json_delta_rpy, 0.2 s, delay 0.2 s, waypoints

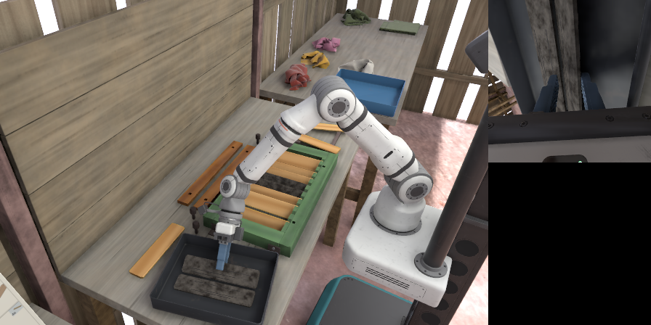R 438 466 836, -19 61 -77, 21 -74 -64, 30. Base. Camera 13 1078 1733, 41 -70 -58, -86 -52 2

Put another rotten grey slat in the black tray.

{"arm": {"position": {"x": 3.5, "y": -10.2, "z": 16.1}, "rotation": {"roll": 0.1, "pitch": -0.1, "yaw": -0.4}}}
